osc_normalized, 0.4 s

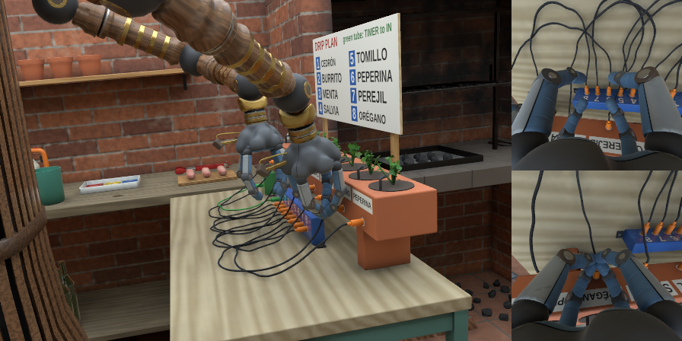R 706 -302 124, 24 13 -96, 66 70 27, 0, tips 0 -12 177, 12 -4 177, 4 7 175, -9 -2 176. L 614 -109 137, 6 -13 -99, -68 72 -14, 63, tips 0 42 179, 41 0 179, 0 -41 178, -41 0 179. Base. Camera 400 -1271 434, 16 97 -20, 98 -18 -9

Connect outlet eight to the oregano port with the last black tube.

[-0.013, 0.000, 0.011, 0.000, 0.000, 0.000, 0.66, 0.000, -0.097, 0.039, 0.116, 0.005, 0.054, -0.006, 0.129, 0.059, -0.140, 0.007, 0.057, -0.189, 0.350, 0.121, 0.050, 0.021, 0.014, -0.20, 0.000, 0.140, 0.001, 0.137, 0.000, 0.001, 0.000, -0.140, 0.001, -0.136, 0.000, 0.001, -0.002, 0.001, -0.001]
